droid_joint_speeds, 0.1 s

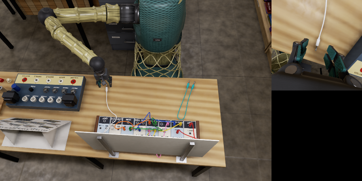R joints 133 68 52 128 104 84 48, 551 -334 928, -2 -1 -100, 10 -99 1, 61. Torso joints 528. Base. Camera 1233 19 2160, -46 -10 -88, -8 99 -7

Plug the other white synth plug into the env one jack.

[-0.14, 0.00, -0.12, 0.04, -0.19, -0.18, 0.04, 0.45, 0.000, 0.000, 0.000, 0.00]
